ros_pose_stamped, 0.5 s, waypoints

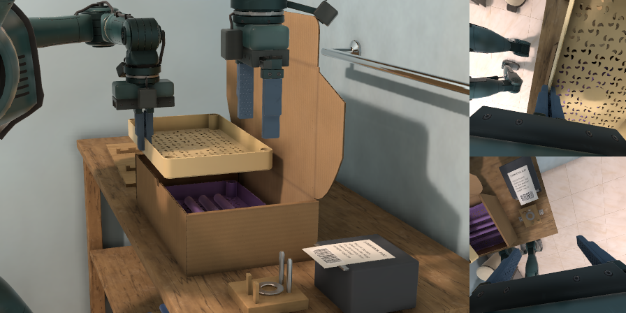R 436 -377 297, 0 0 -100, 0 -100 0, 110. L 350 122 149, 0 1 -100, 100 9 0, 3. Base. Camera 185 -1273 493, 23 94 -26, 97 -24 0
right_pose: {position: {x: 0.4362, y: -0.3769, z: 0.2973}, orientation: {x: 1.000, y: 0.000, z: 0.000, w: 0.000}}
right_gripper: {position: 0.1100}
left_pose: {position: {x: 0.3503, y: 0.1222, z: 0.1490}, orientation: {x: -0.675, y: -0.738, z: -0.003, w: 0.001}}
left_gripper: {position: 0.0026}
base: {forward: 0.0000, left: 0.0000, turn_left: 0.000}

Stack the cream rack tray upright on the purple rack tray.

right_pose: {position: {x: 0.4360, y: -0.3769, z: 0.2973}, orientation: {x: 1.000, y: 0.000, z: 0.000, w: 0.000}}
left_pose: {position: {x: 0.3719, y: 0.0155, z: 0.1412}, orientation: {x: -0.676, y: -0.737, z: -0.002, w: -0.004}}
left_gripper: {position: 0.0000}
